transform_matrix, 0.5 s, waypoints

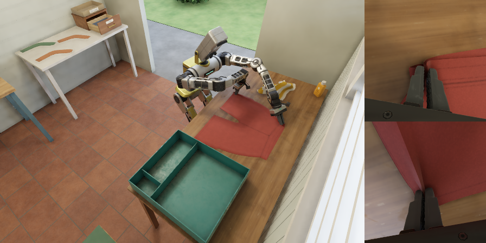R 286 154 15, -13 -2 -99, 13 -99 0, 2. L 721 133 19, 64 -12 -76, -18 -98 1, 6. Base. Camera 1065 -1017 1180, -54 40 -74, 64 76 -5
right matrix: 0.983 0.126 -0.133 0.286 0.124 -0.992 -0.017 0.154 -0.134 0.000 -0.991 0.015; gripper: 0.002
left matrix: 0.747 -0.177 0.641 0.721 -0.130 -0.984 -0.119 0.133 0.652 0.006 -0.758 0.019; gripper: 0.006
base: 0.000 0.000 0.000

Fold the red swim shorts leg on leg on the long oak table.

right matrix: 0.978 0.125 -0.169 0.279 0.130 -0.991 0.022 0.156 -0.165 -0.043 -0.985 0.038; gripper: 0.000
left matrix: 0.759 -0.172 0.627 0.713 -0.133 -0.985 -0.110 0.140 0.637 0.000 -0.771 0.038; gripper: 0.007
